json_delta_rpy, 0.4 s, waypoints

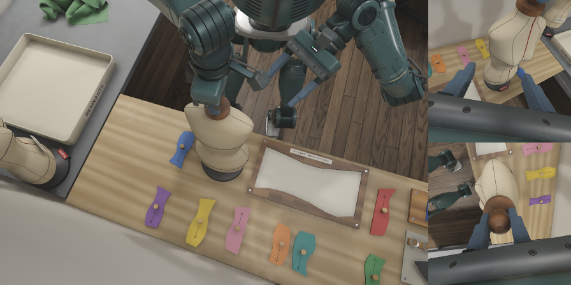R 501 -109 429, 0 1 -100, 99 -12 0, 30. L 422 24 371, 56 -59 -59, -72 -69 0, 76. Base. Camera 772 -43 940, -33 -11 -94, -14 99 -6

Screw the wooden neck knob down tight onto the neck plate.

{"right": {"position": {"x": -0.5, "y": -2.2, "z": 0.0}, "rotation": {"roll": -0.6, "pitch": 0.7, "yaw": -51.8}, "grip": 0.15}, "left": {"position": {"x": -0.3, "y": -0.4, "z": 0.2}}, "base": {"forward": 0.1, "left": 0.1, "turn_left": 0.0}}
